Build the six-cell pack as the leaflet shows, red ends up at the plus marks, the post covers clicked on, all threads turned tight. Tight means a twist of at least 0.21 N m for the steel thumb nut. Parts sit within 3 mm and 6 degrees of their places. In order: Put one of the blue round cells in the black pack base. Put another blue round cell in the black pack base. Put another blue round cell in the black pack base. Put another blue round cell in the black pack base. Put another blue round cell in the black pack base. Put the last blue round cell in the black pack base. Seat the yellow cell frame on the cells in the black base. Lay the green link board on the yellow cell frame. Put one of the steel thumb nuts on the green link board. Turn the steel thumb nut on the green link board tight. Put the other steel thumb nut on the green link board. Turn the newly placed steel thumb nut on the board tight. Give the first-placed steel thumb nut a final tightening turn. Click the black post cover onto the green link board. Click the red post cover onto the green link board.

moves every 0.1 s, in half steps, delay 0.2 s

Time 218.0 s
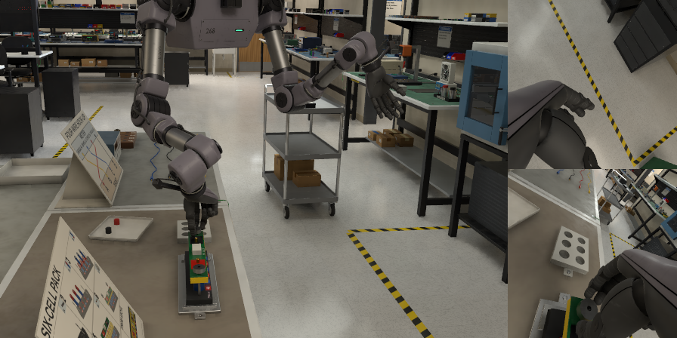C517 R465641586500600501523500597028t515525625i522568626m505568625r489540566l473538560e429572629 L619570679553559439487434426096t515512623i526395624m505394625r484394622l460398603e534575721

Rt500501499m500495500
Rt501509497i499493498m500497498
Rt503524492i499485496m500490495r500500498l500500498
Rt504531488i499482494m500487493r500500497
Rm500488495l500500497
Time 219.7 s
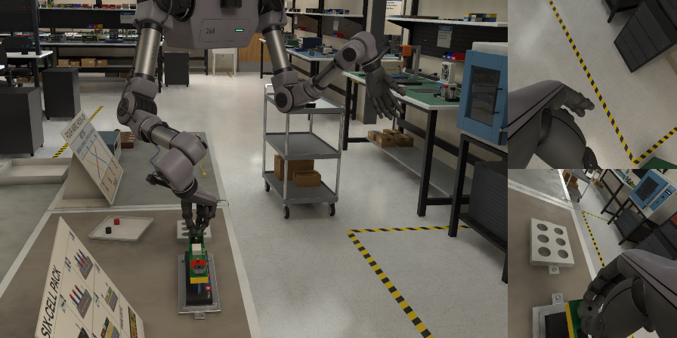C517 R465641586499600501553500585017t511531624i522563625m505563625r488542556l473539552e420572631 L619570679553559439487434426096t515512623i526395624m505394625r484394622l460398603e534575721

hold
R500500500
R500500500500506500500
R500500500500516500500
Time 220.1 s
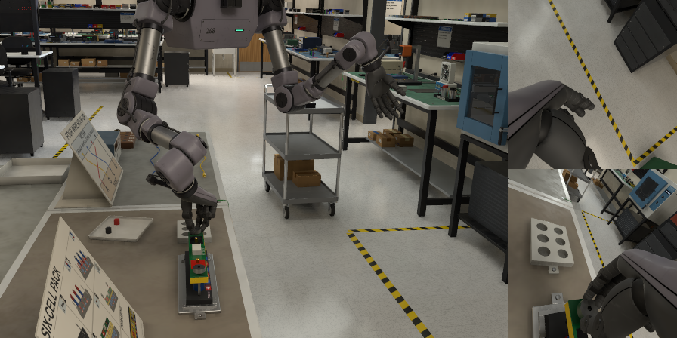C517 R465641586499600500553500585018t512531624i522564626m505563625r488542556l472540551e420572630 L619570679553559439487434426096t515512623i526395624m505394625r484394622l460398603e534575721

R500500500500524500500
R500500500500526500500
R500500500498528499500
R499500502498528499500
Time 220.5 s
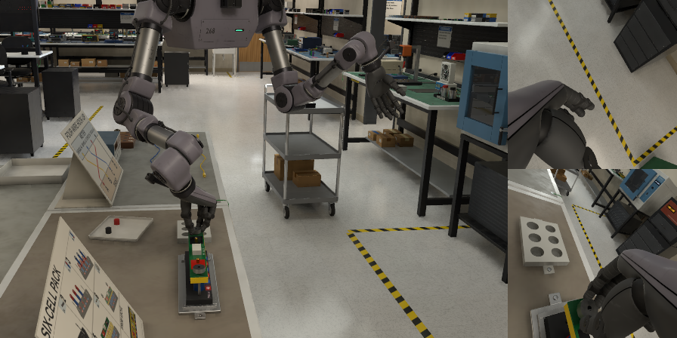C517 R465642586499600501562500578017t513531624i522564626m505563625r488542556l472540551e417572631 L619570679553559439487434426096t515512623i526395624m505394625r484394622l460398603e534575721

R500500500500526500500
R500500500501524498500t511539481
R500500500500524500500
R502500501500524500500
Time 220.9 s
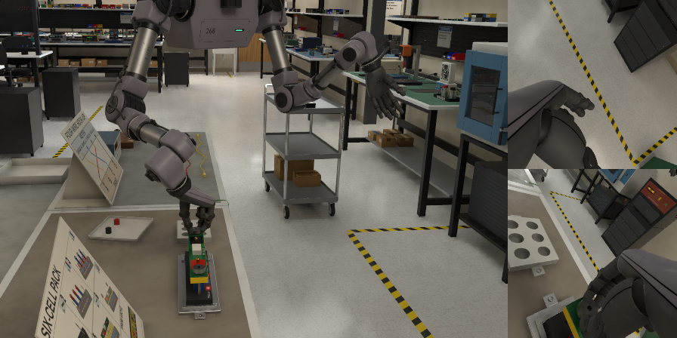C517 R465642586500600500576500565017t513531624i522564626m505562625r488542556l472540551e411572633 L619570679553559439487434426096t515512623i526395624m505394625r484394622l460398603e534575721

R500500503500524500500
R499500502500522500500
R499500502500518500500
hold
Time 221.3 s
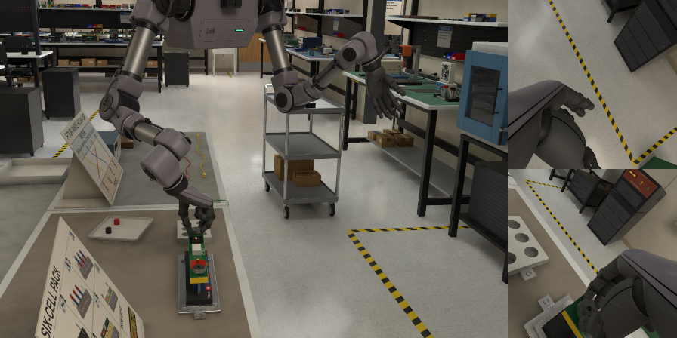C517 R465641586499600501586500551018t514530624i522564626m505562625r488542556l472540551e406571635 L619570679553559439487434426096t515512623i526395624m505394625r484394622l460398603e534575721

hold
R502500501500508500500
R502500501500516500500
R500500503498520499500
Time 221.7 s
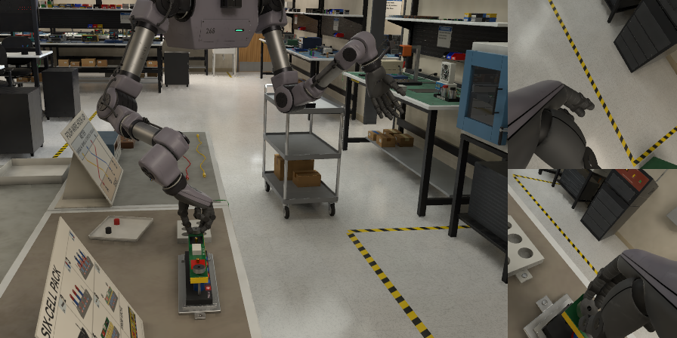C517 R465641586500600501589500545018t514531624i522564626m505562625r488542556l472540551e404571637 L619570679553559439487434426096t515512623i526395624m505394625r484394622l460398603e534575721

R500500503498522499500
R502500501500522500500
R502500501500522500500
R502500501500522500500
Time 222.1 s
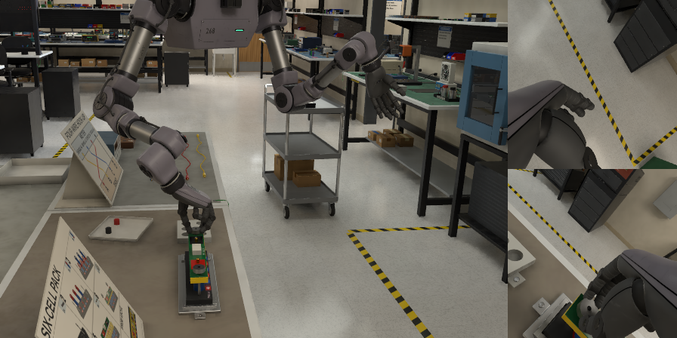C517 R465641586500600500595500532018t514530624i522564626m505562625r488542556l472540551e401571639 L619570679553559439487434426096t515512623i526395624m505394625r484394622l460398603e534575721

R502500501500522500500
R502500501500514500500
hold
Rt512540480i498478491m500483492
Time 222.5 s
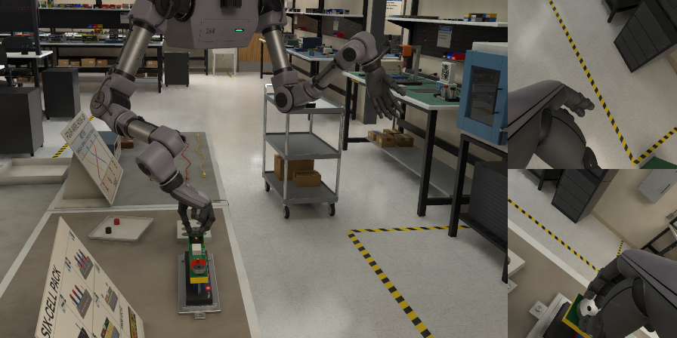C517 R465641586500600500598500518018t513530624i522564626m505562625r488542556l472540551e398571642 L619570679553559439487434426096t515512623i526395624m505394625r484394622l460398603e534575721

hold
R502500501500504500500
R502500501500508500500
R502500501500514500500
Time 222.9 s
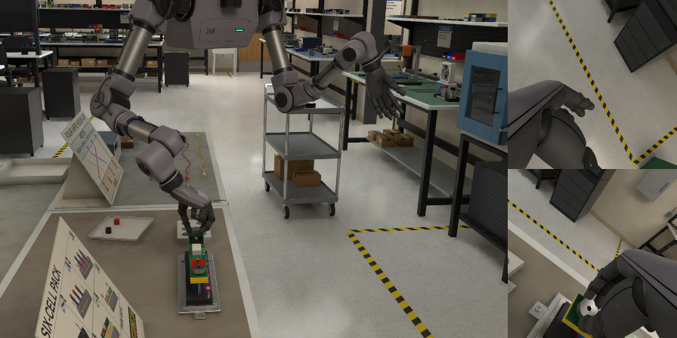C517 R465641586499600500599500517018t514530624i522564626m505562625r488542556l472540551e398571642 L619570679553559439487434426096t515512623i526395624m505394625r484394622l460398603e534575721

R500500503500520500500
R500500503500522500500
R500500503500520500500
R502500501500520500500
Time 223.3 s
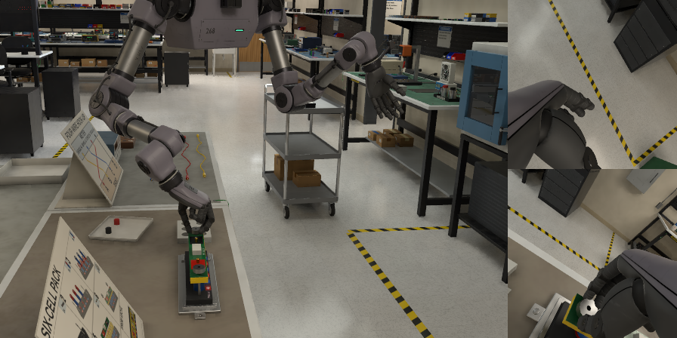C517 R465641586499600500600501506018t515530625i522564626m505562625r488542556l472540551e396571644 L619570679553559439487434426096t515512623i526395624m505394625r484394622l460398603e534575721

R502500501500522500500
R502500501500522500500
hold
hold
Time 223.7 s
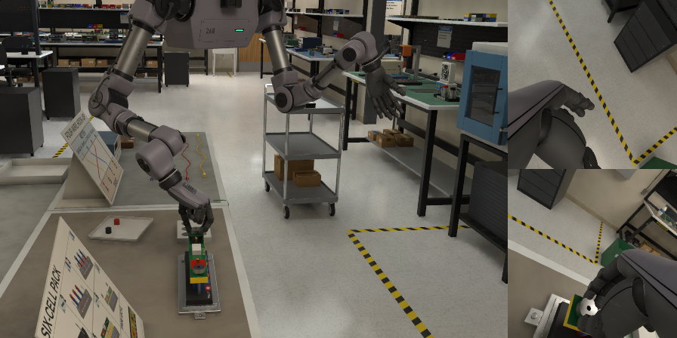C517 R465641586499600501600501492018t515530625i522564626m505562625r488542556l472540551e395571647 L619570679553559439487434426096t515512623i526395624m505394625r484394622l460398603e534575721

R502500501498502499500
hold
R502500501500502500500
hold
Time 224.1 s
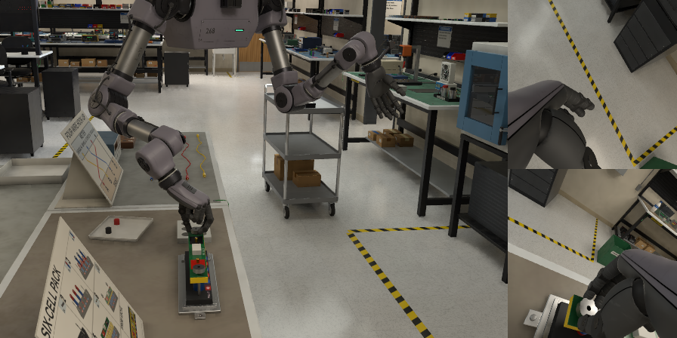C517 R465641586500600500599500488018t515530625i522564626m505562625r488542556l472540551e395571648 L619570679553559439487434426096t515512623i526395624m505394625r484394622l460398603e534575721

R502500501500510500500
R502500501500516500500
R502500501500520500500
R502500501500522500500
R502500501500524500500
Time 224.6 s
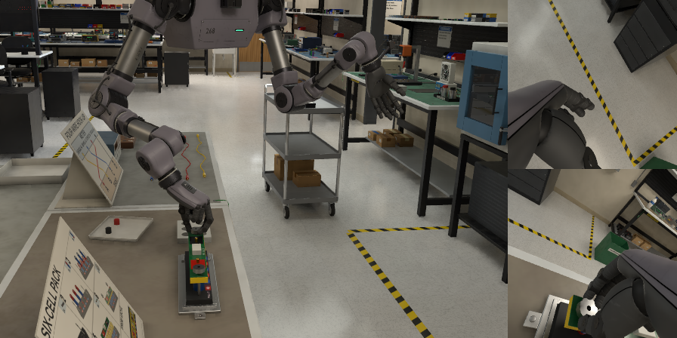C517 R465641586500600500599500483018t514530625i522564626m505562625r488542556l472540551e394571650 L619570679553559439487434426096t515512623i526395624m505394625r484394622l460398603e534575721

R502500501500524500500
R502500501500524500500
R502500501500524500500
hold
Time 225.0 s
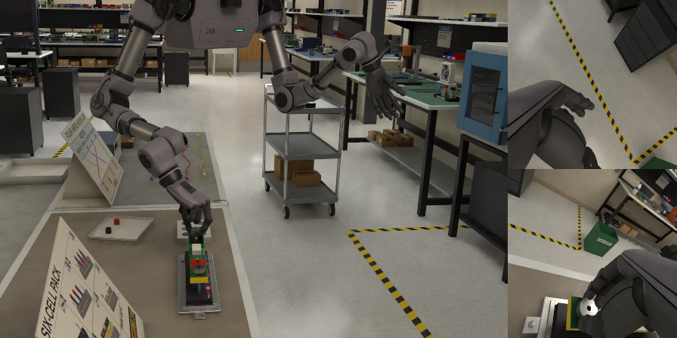C517 R465641586500600501595500468018t514530625i522564626m505562625r488542556l472540551e395572654 L619570679553559439487434426096t515512623i526395624m505394625r484394622l460398603e534575721

hold
hold
R502500501500512500500
R502500501500520500500
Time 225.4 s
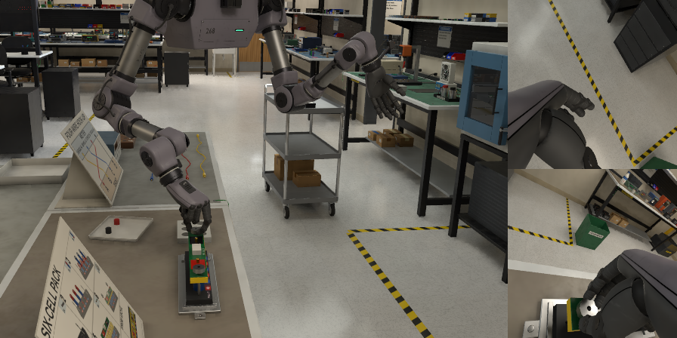C517 R465641586500600501591500459018t513530624i522564626m505562625r488542556l472540551e395573656 L619570679553559439487434426096t515512623i526395624m505394625r484394622l460398603e534575721

R502500501500522500500
R502500501500524500500
R503500500500526500500
R503500500499524502500
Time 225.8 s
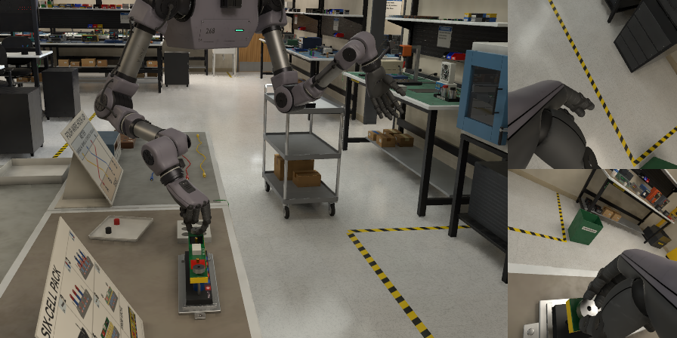C517 R465641586500600501587500450018t513530624i522564625m505562625r488542556l472540551e396574659 L619570679553559439487434426096t515512623i526395624m505394625r484394622l460398603e534575721

R503500500499516502500
hold
hold
Rt512531487i499483494m500487494
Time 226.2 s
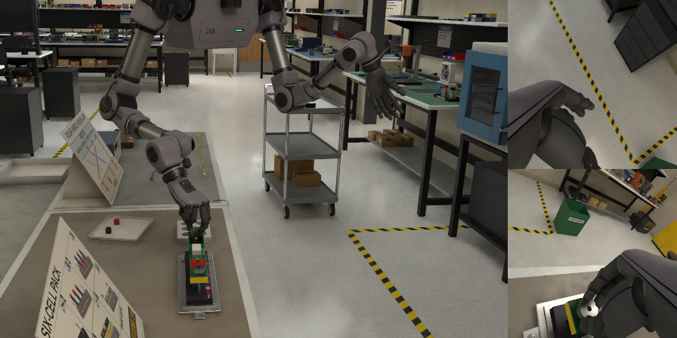C517 R465641586500600500579501438018t512530624i522563625m505562625r488542556l472540551e398575663 L619570679553559439487434426096t515512623i526395624m505394625r484394622l460398603e534575721

Rt504511497i499494498m500495498
Rt500499500i500501500m500501500
hold
Rt501500500i500501500m500501500
R500500500500502500500i500501500m500501500
Rt501499500i500503500m500503500
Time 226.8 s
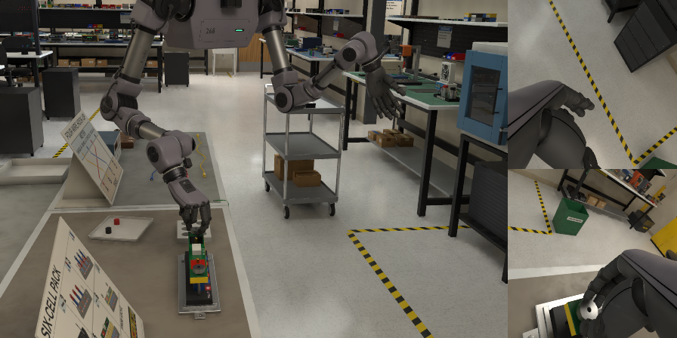C517 R465641586500600500578500438022t511527625i522564625m505564625r488542556l472540551e399575663 L619570679553559439487434426096t515512623i526395624m505394625r484394622l460398603e534575721

Rt503494499i501507500m500506500r500499503l500499502
Rt504491499i501509500m500509500r500499505l500499504
Rt504492500i501508500m500508500r500499505l500499504
Rt502496500i500503500r500499506l500499505
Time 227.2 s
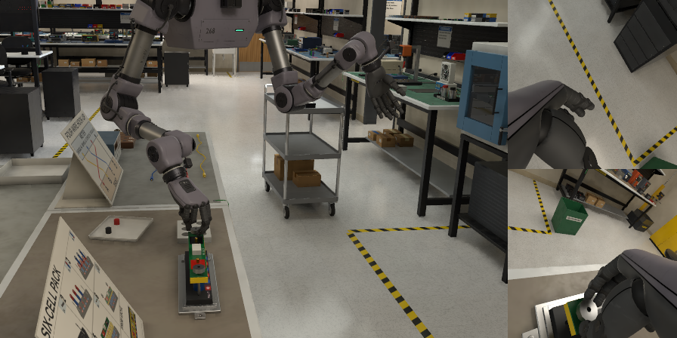C517 R465641586500600500578500437027t512525625i522568626m505567625r488542557l472540551e399575663 L619570679553559439487434426096t515512623i526395624m505394625r484394622l460398603e534575721

Rt501500500m500501500r500499505l500499504
R500498500t500501500l500499504
R499488502
R496476502498504499500r500500501
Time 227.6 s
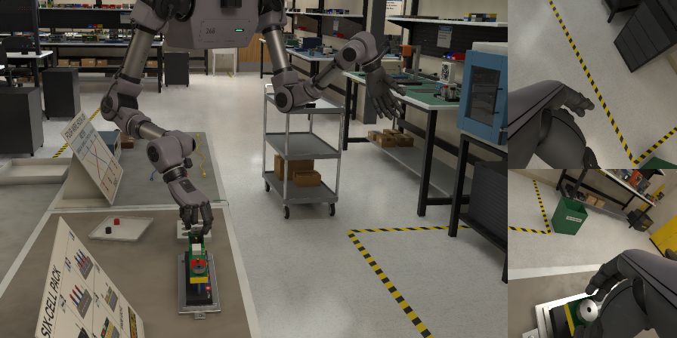C517 R465641586500600500578500437041t515518624i523575626m505575625r489540564l473538557e399575663 L619570679553559439487434426096t515512623i526395624m505394625r484394622l460398603e534575721

R480470510497520493500
R461472524495538487500
R444482536490552483500
R438492542486562482500
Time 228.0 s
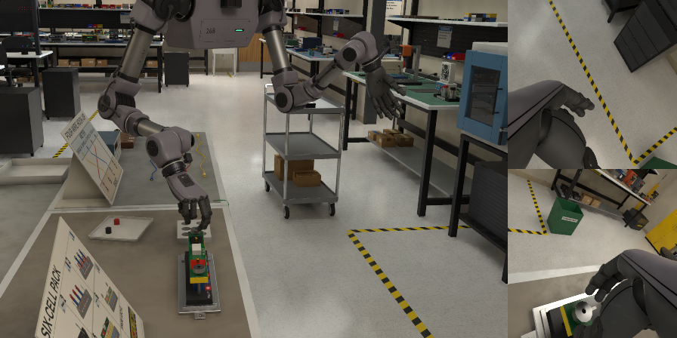C517 R464637587502600499573498432040t515519624i523574626m505574625r489540566l473537560e395574665 L619570679553558439487434426096t515512623i526395624m505394625r484394622l460398603e534575721

R437498543484564484500
R444500541483560486500
R449500540482558487500
R442502547483566490500
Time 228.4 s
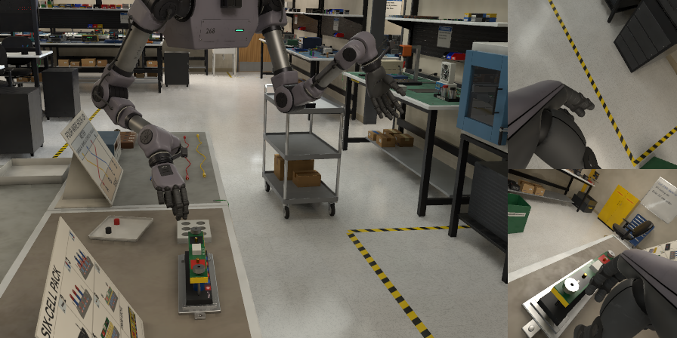C517 R451634594511599487537484408040t515519624i523574626m505574625r489540566l473537560e387568683 L619570679553559439487434426096t515512623i526395624m505394625r484394622l460398603e534575721

R431502552483576493500
R427500554486582495500
R426500552491586499500
R423500553500588500500
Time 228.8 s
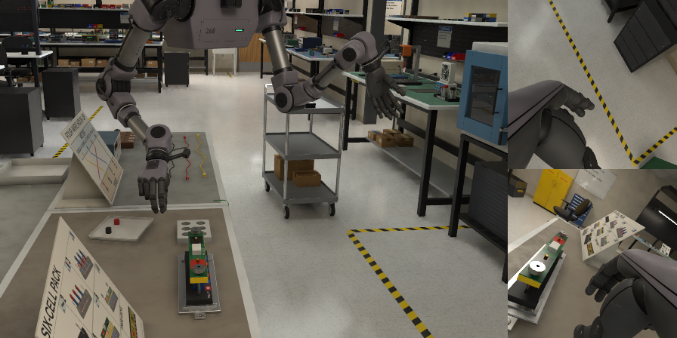C517 R438633604508595470487471405040t515519624i523574626m505574625r489540566l473537560e388564698 L619570679553559439487434426096t515512623i526395624m505394625r484394622l460398603e534575721

R421502552510586500500
R422502547515582496500
R423504546521582491500
R423504546523580485500
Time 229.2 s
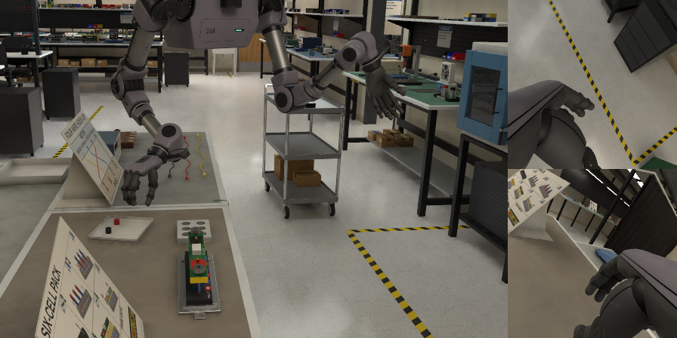C517 R420633615490595470433471431040t515519624i523574626m505574625r489540566l473537560e397565706 L619570679553559439487434426096t515512623i526395624m505394625r484394622l460398603e534575721

R422506547522580479500
R426522545520574480500
R433542538516566482500
R453562528510548485500
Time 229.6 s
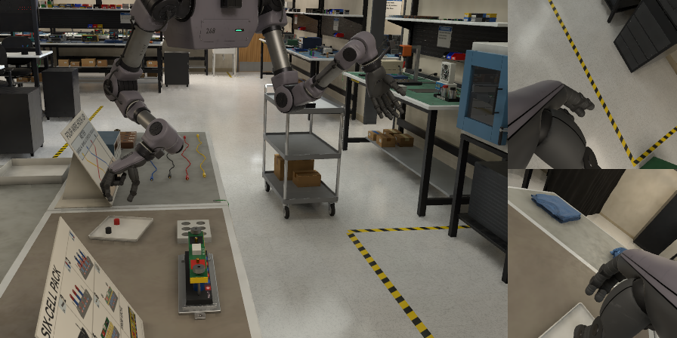C517 R404634625491599491403489479040t515519624i523574626m505574625r489540566l473537560e389564699 L619570679553559439487434426096t515512623i526395624m505394625r484394622l460398603e534575721

R478576514505522493500
R497570505504508498500
R500546503
R497524500
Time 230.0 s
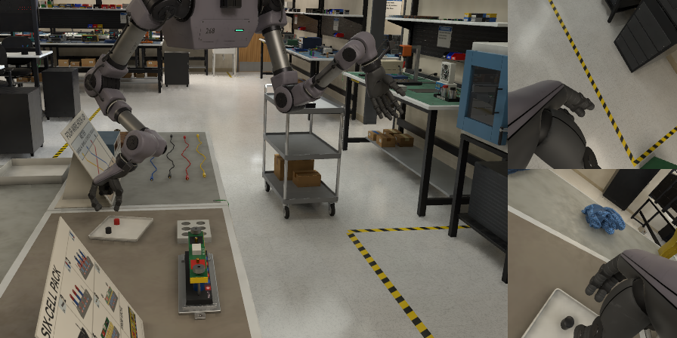C517 R394647631500600499401500512040t515519624i523574626m505574625r489540566l473537560e381562690 L618570679553559439487434426096t515512623i526395624m505394625r484394622l460398603e534575721

hold
hold
hold
R500506500i500499500
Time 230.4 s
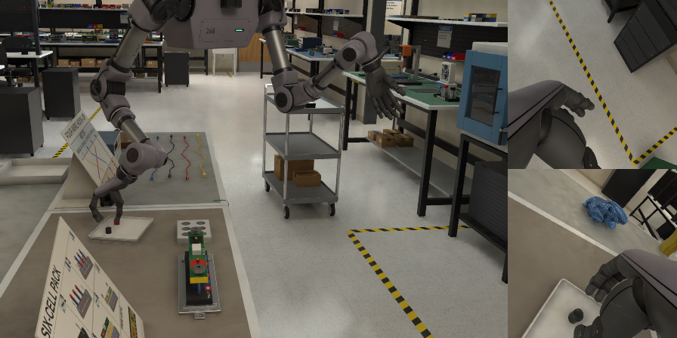C517 R394654632500600501401500513040t515519624i523574626m505574625r489540566l473537560e384565689 L619570679553559439487434426096t515512623i526395624m505394625r484394622l460398603e534575721

R500514500
R500524500t500507499i500496499m500497499r500500499l500500499
R500532500t500501500i500498500m500499500r500499500l500501500
R500528500t500502500l500501500
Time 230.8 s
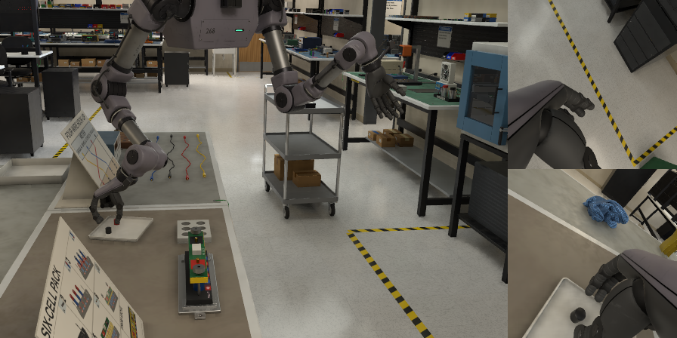C517 R394656632500600501401500513040t515519624i523573625m505574625r489540566l473537560e385565689 L619570679553559439487434426096t515512623i526395624m505394625r484394622l460398603e534575721

R500518500t501509498i500495499m500495499r500500499l500500499
R500508500t500500501i500499500m500499500r500501500l500499500
Rt500503500i500498500m500498500
Rt499496501i500503501m500502501r500500501
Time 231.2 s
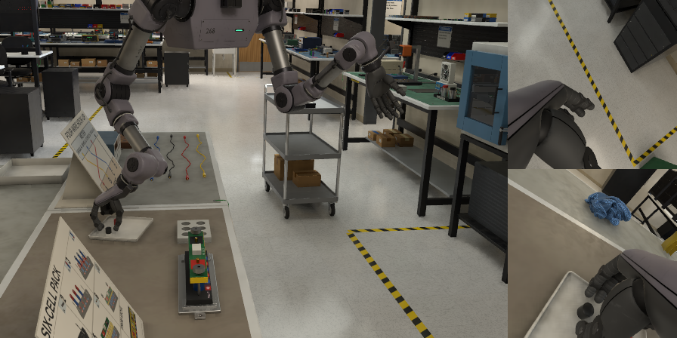C517 R394661632500600501401500513028t516526623i522569625m505570624r489540565l473538559e388567688 L619570679553559439487434426096t515512623i526395624m505394625r484394622l460398603e534575721

hold
Rt500500501i500499500m500499500
Rt500505500i499494500m500495500
Rt500509500i499490500m500491500
Rt500511500i499489500m500490500
Rt500504500i499494500m500495500
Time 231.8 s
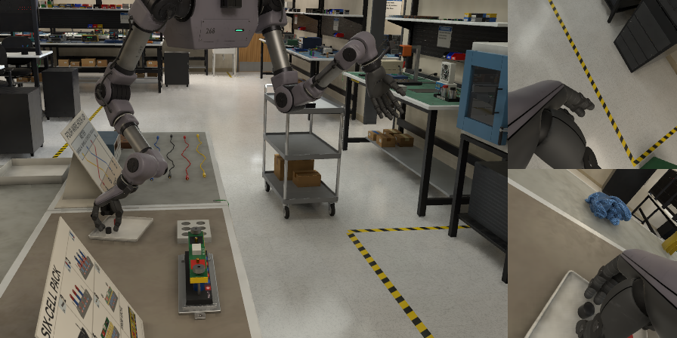C517 R394661632500600501401500513026t515526625i522567626m505568625r489540566l473537559e388568688 L619570679553559439487434426096t515512623i526395624m505394625r484394622l460398603e534575721

Rt500504500i500495500m500495500
Rt500504499i500496499m500499500
Rt501511497i499494498m500496498r500500498l500501498
Rt502517494i499491497m500494497r500500497l500500497
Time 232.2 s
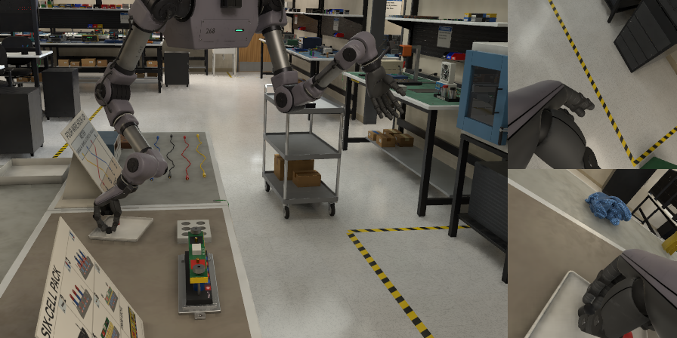C517 R394661632500600501401500513013t515532625i522560626m505560625r489540566l473537559e388568688 L619570679553559439487434426096t515512623i526395624m505394625r484394622l460398603e534575721

Rt502517494i499491497r500500497
Rt502511496i499493497m500496498r500500497l500500498
R500494500t502510497r500500497l500500498
R500486500r500500497l500500498
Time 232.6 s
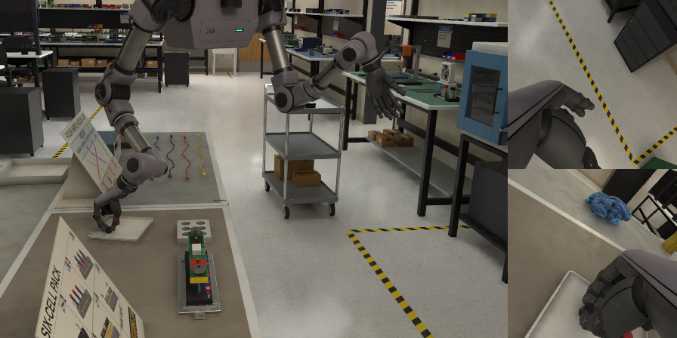C517 R394661632500600501401500513010t515535624i522560626m505560625r489540563l473537557e388568688 L619570679553559439487434426096t515512623i526395624m505394625r484394622l460398603e534575721

R498484499r500500497l500500498
R499486502
R499492502r500501497l500501498
R500496500
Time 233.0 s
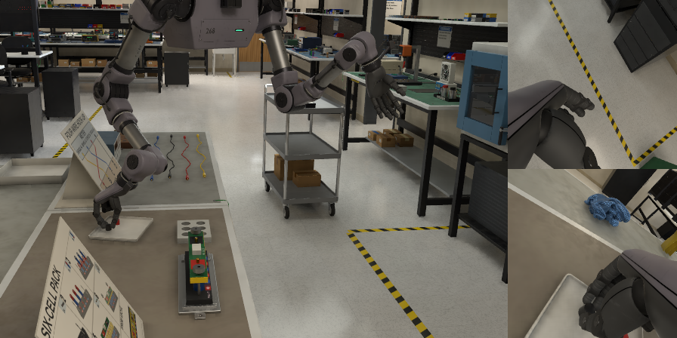C517 R394658632500600501401500513011t515534624i522560625m505559624r489540559l473538554e387567688 L619570679553559439487434426096t515512623i526395624m505394625r484394622l460398603e534575721

hold
Rm500497499r500501499l500501499
hold
R503490500497498500500
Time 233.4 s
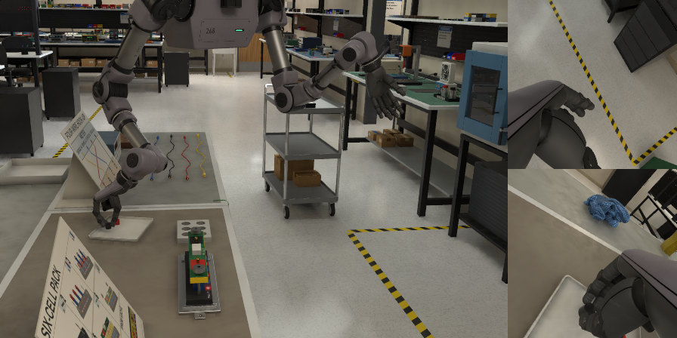C517 R394658632500600501401500513011t515534624i522560625m505559624r488541557l473538552e386566688 L619570679553559439487434426096t515512623i526395624m505394625r484394622l460398603e534575721

R508478496r500501499l500501499
R524474483490496503500
R546472464482490504500
R565474453477488505500t502512496m500496498
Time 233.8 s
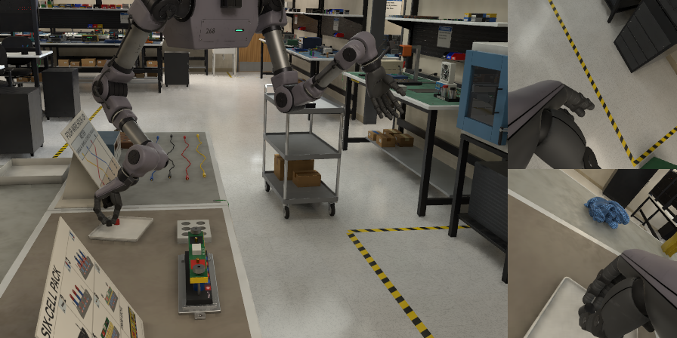C517 R395654631499600499401499512011t515534624i522560625m505559625r488543556l472540551e386566689 L619570679553559439487434426096t515512623i526395624m505394625r484394622l460398603e534575721

R573476446474486506500t502514496i499492498m500495498
R578478443472484505500t502515495i499491497
R578478443473484503500t502516495i499490497m500494498
R579478441476486503500
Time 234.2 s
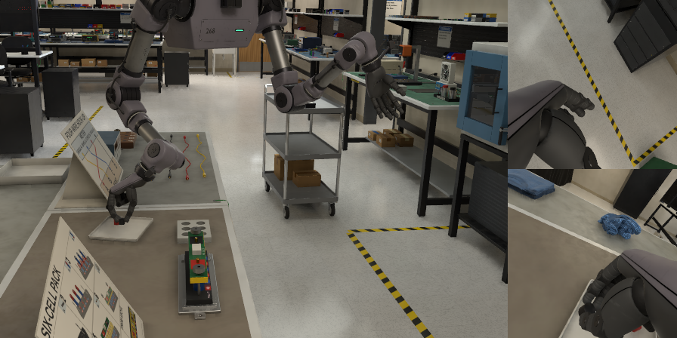C517 R409649619497598481400497503010t515534624i522560626m505559625r488543555l472540551e396571691 L619570679553558439487434426096t515512623i526395624m505394625r484394622l460398603e534575721

R577478440482486502500m500494497
R576478439490484500500t502512496i499491497m500495498
R577478437497482500500t502511496i499492497m500496498
R577480437504484501500t501510497
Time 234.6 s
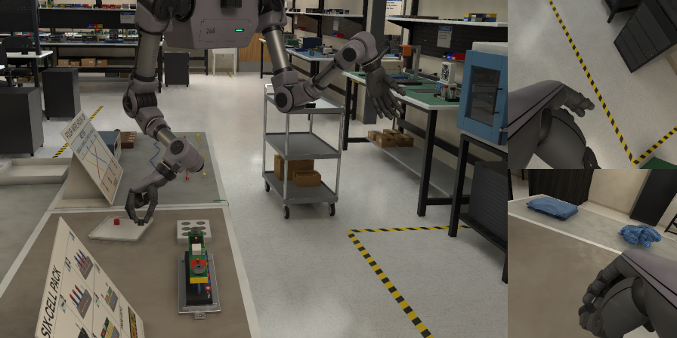C517 R427644606498594466400495492010t515535624i522560626m505559625r488543555l472540551e409576690 L619570679553559439487434426096t515512623i526395624m505394625r484394622l460398603e534575721

R577482437510484500500
R578480433519482501500m500497499
R578480433525482503500
R578480433527484504500
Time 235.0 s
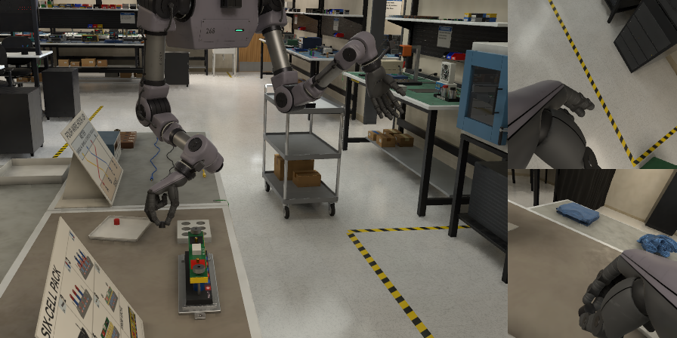C517 R444639592501596471402495479011t514534624i522559625m505559625r488543555l472540551e422580680 L619570679553559439487434426096t515512623i526395624m505394625r484394622l460398603e534575721

R578482433528484505500
R571484438527486504500
R558488450522488504500t503513496m500496498
R535502471513492502500t503511497
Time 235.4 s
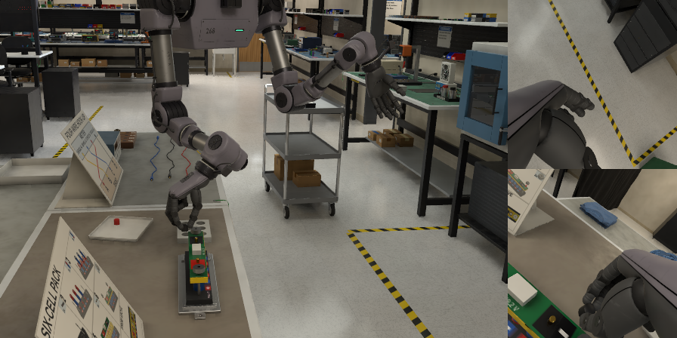C517 R461635578500600491406497466011t514534624i522559625m505559625r488543555l472540551e438581661 L619570679553558439487434426096t515512623i526395624m505394625r484394622l460398603e534575721

R514514488504496501500
Rt502512497
R500504500500500500500t501511497m500497499
hold
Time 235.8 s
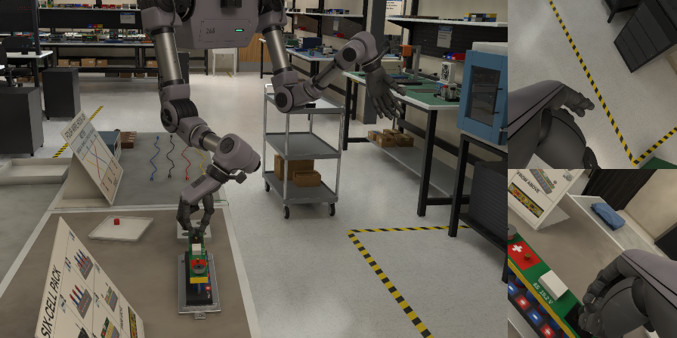C517 R467637573499600500408499461011t515534624i522559625m505559624r488543555l472540551e447579651 L619570679553559439487434426096t515512623i526395624m505394625r484394622l460398603e534575721

Rt501511496
hold
R500502500
R500504500
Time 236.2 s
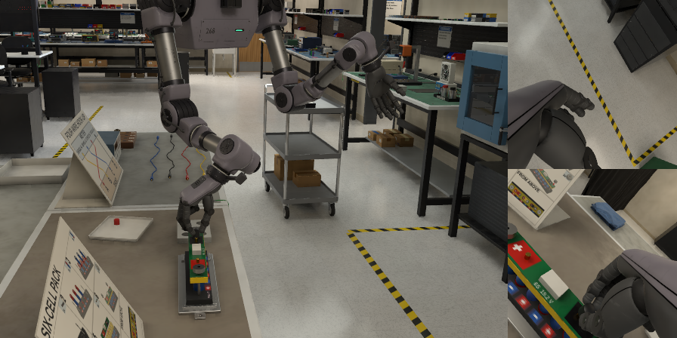C517 R467637573499600500408499461011t515534624i522559625m505559625r488543555l472540551e447579651 L619570679553559439487434426096t515512623i526395624m505394625r484394622l460398603e534575721

R500506500
hold
R500504500
R500506500
